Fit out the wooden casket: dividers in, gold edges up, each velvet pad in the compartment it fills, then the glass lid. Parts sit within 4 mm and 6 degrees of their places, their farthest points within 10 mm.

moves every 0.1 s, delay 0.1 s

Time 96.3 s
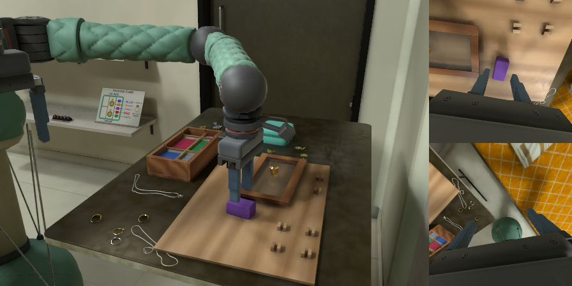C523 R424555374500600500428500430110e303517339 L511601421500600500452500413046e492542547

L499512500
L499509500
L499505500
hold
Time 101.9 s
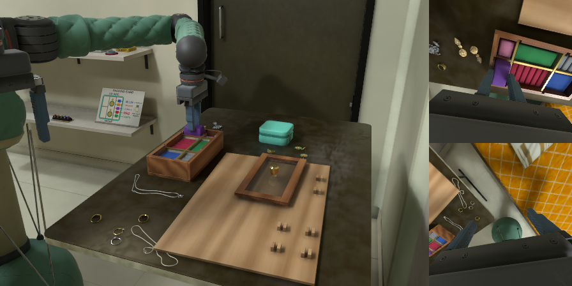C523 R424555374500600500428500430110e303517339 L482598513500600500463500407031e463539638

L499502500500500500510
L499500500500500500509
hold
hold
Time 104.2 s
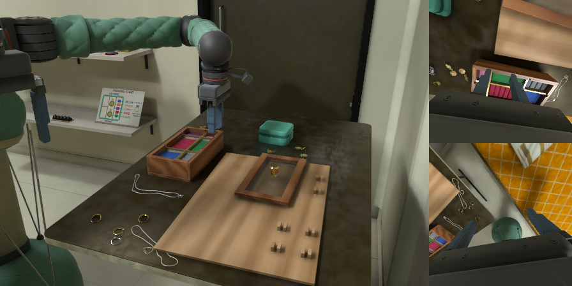C523 R424555373500600500428500430110e303517339 L500594494499600501463500407041e476539618

L535498462
L535497461500500499500
L535499462
L535500462
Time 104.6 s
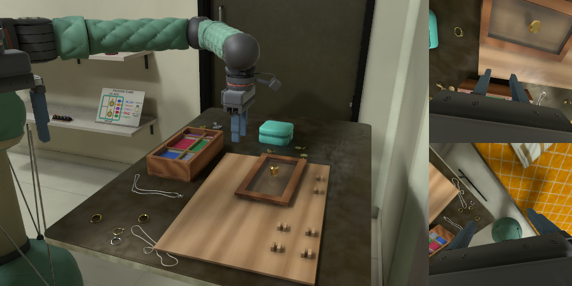C523 R424555374500600500428500430110e303518339 L515593478500600500462500407041e484539601

L533501464e514500452
L528504469
L522507476
L513509486
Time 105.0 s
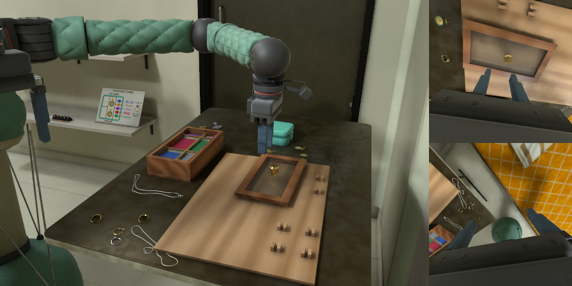C523 R424555374500600500428500430110e303517339 L530595462499600500462500407041e489539583

L505508494
L500504500
L499500501
hold
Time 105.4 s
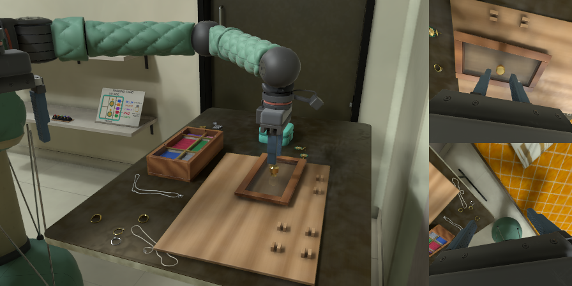C523 R424555374500600500428500430110e303517339 L533599458500600500462500407041e490541578

hold
L499503500
L499508500
L499512500
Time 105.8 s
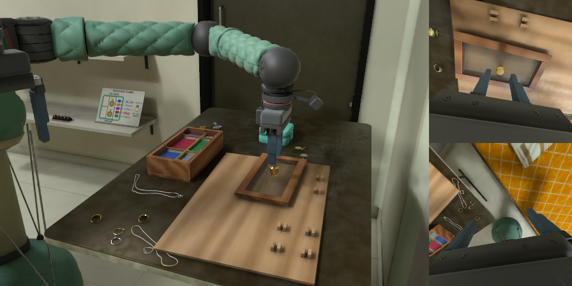C523 R424555374500600500428500430110e303517339 L533599458500600500462500407041e490541578

L499512500500501500500
L499510500
L499506500
L498502500
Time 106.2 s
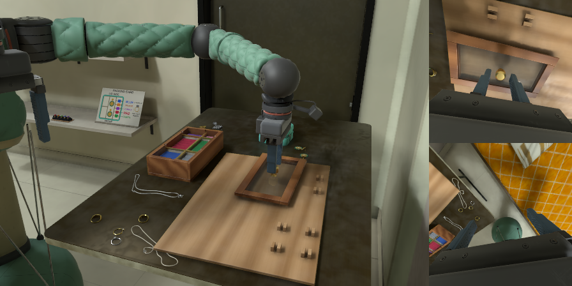C523 R424555374500600500428500430110e303517339 L533605458500600500462500408041e490543578

hold
L499498500
L499498500500500500473
L499498500
hold
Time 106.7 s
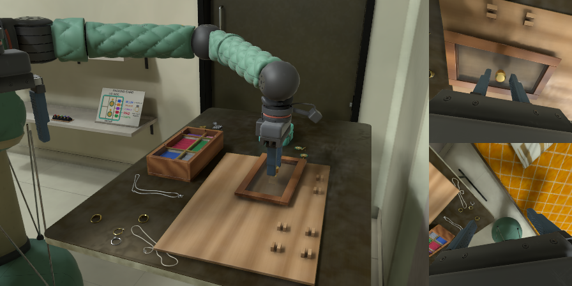C523 R424555374500600500428500430110e303517339 L533606458500600500462500408041e490544578

hold
hold
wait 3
L499490500
L498480500
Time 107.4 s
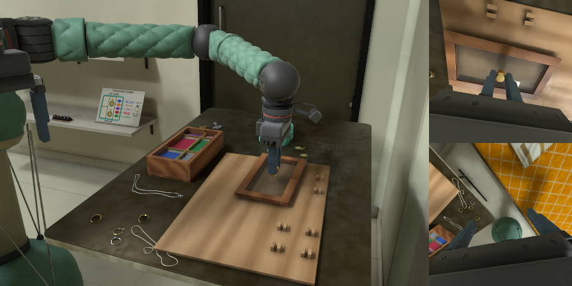C523 R424555374500600500428500430110e303517339 L533606458500600500462500408022e490544578

L495468502e501491496
L490460505e501487498
L479462512e498489510
L468471518
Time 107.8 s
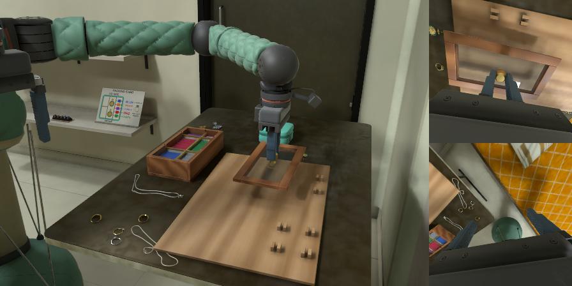C523 R424555374500600500428500430110e303517339 L531593460500600500462500408022e489538582

L459482523
L455491526
L454497527
L452498527500499500500e492501527
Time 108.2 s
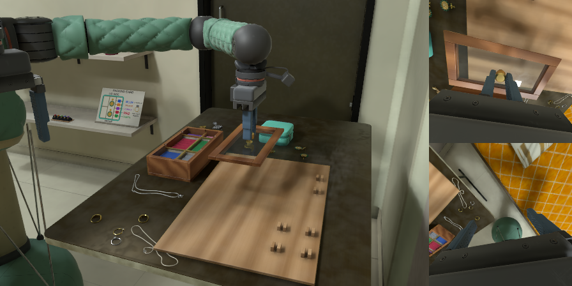C523 R424555374500600500428500430110e303517339 L517587468501600500462500408022e487538592

L452498527e491500526
L452498527e489501525
L453499527e490502522
L455501526e490502522
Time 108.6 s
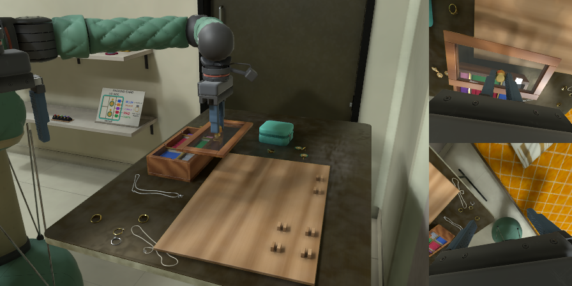C523 R424555374500600500428500430110e303517339 L495588481501600499462500407022e481538609

L461505522e491502518
L469508517e494502513
L481509510
L491508505
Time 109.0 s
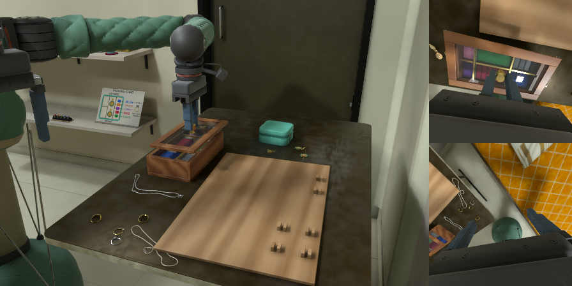C523 R424555374500600500428500430110e303517339 L480591490501600500462500407022e477538617

L497504501
hold
hold
hold
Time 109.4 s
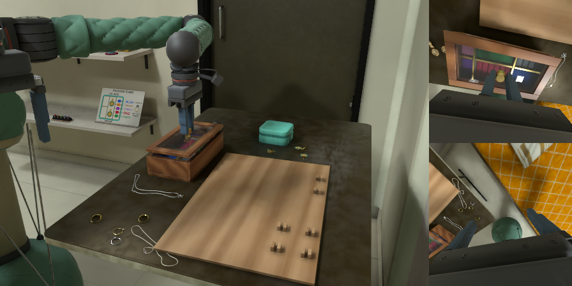C523 R424555374500600500428500430110e303517339 L479593491500600500462500407022e477539617

L499498500
L499499500
L499501500501499500500
L499502500
L499503500500500500500
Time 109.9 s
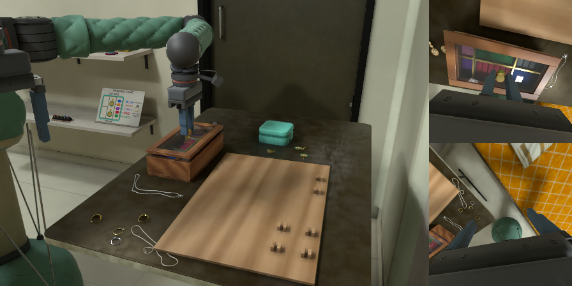C523 R424555374500600500428500430110e303517339 L479594491500600500463501407022e477539617

L499503500
L499501500
hold
L498498500
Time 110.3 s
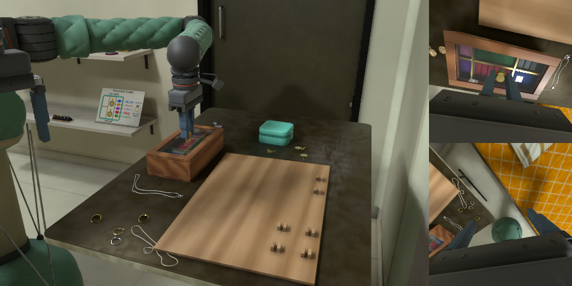C523 R424555374500600500428500430110e303517339 L479596491500600500463500407022e477539617

hold
hold
L499498500500500500513
L499497500500500500540
L499491500500500500540
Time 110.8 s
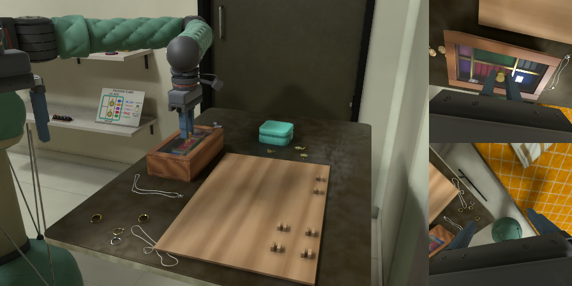C523 R424555374500600500428500430110e303517339 L479596491500600500463500407034e477539617

L499483500500500500540
L499472501500500500540
L498463504500500500527
L498458511
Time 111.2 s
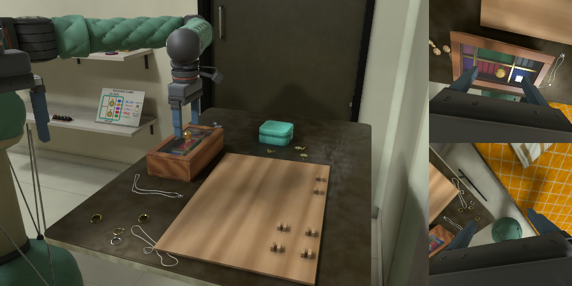C523 R424555374500600500428500430110e303517339 L479590491500600500463500407103e477538617

L499458519
L499463523
L499470523
L498479517
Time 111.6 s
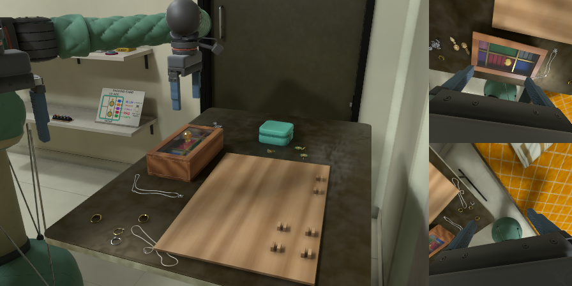C523 R424555374500600500428500430110e303517339 L479573498500600500463500407110e473535623

L498486511
L499493505
hold
L499498500
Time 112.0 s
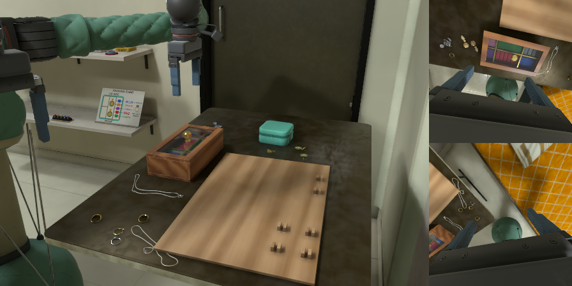C523 R424555374500600500428500430110e303517339 L479567503500600500463500407110e471535627

hold
hold
hold
hold
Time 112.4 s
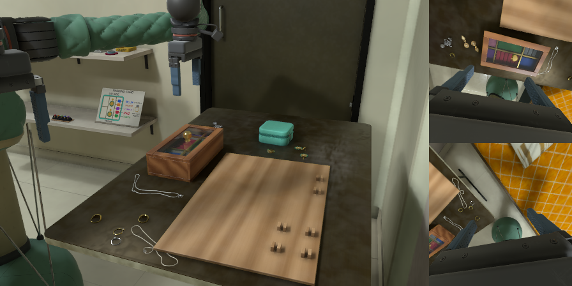C523 R424555374500600500428500430110e303517339 L479567503500600500463500407110e471535627

hold
hold
hold
hold
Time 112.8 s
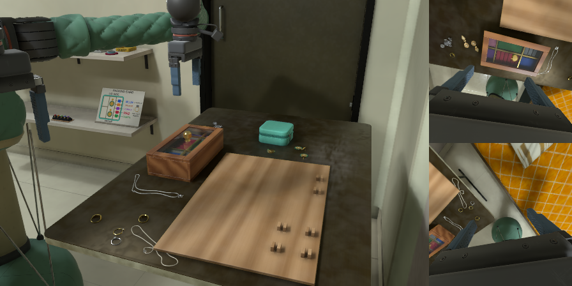C523 R424555374500600500428500430110e303517339 L479567503500600500463500407110e471535627

done
